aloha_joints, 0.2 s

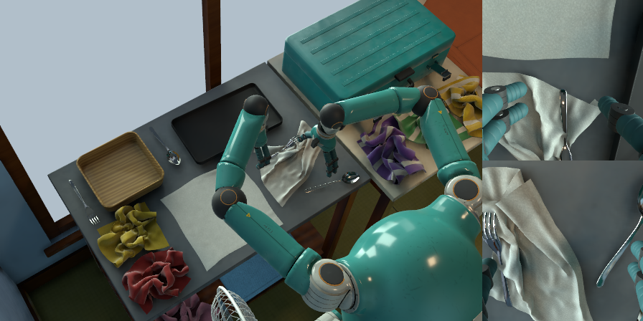R joints 111 51 -66 106 88 -94 -108, 500 -64 859, 9 2 -100, -99 -13 -9, 126, tips 0 -75 145, 12 74 147, -12 74 147. L joints 114 46 -67 73 -89 98 52, 601 106 867, -4 0 -100, 100 -1 -4, 70, tips 0 44 146, 12 -43 147, -12 -43 147. Torso joints 354. Base. Camera -211 707 2466, 43 -29 -85, -53 -85 2
[1.989, 0.799, -1.174, 1.266, -1.546, 1.718, 0.899, 0.55, 0.000, 0.044, 0.146, 0.012, -0.043, 0.147, -0.012, -0.043, 0.147, 1.943, 0.896, -1.160, 1.844, 1.536, -1.637, -1.891, 1.00, 0.000, -0.075, 0.145, 0.012, 0.074, 0.147, -0.012, 0.074, 0.147, 0.354, 0.000, 0.000, 0.000]

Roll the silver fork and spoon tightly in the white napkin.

[1.989, 0.797, -1.174, 1.262, -1.547, 1.717, 0.897, 0.38, 0.000, 0.032, 0.146, 0.012, -0.031, 0.147, -0.012, -0.031, 0.147, 1.944, 0.884, -1.160, 1.789, 1.543, -1.639, -1.929, 0.86, 0.000, -0.062, 0.145, 0.012, 0.062, 0.147, -0.012, 0.062, 0.147, 0.354, 0.000, 0.000, 0.000]
